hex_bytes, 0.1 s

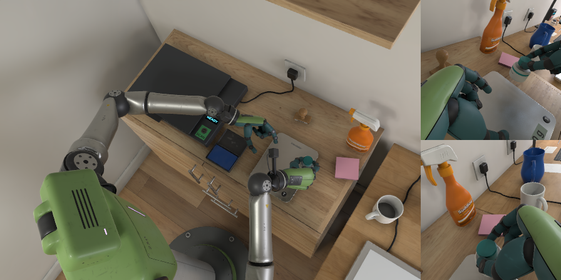R 70 1236 413, 25 70 67, 94 -1 -34, 15, tips 17 26 124, 15 68 125, 7 45 63, -10 43 56, -22 42 51. L -66 1249 488, 30 63 -72, -92 0 -39, 42, tips 15 -7 124, 15 -86 125, 6 -44 74, -10 -40 64, -21 -39 59. Camera 1350, -19 91 38, 98 20 0

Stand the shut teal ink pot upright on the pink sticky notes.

84190A8408337FD7CAFF78008008008008008008008008008008008008008008008278347738167A97DF904800800800800800800800800800800800800800800800
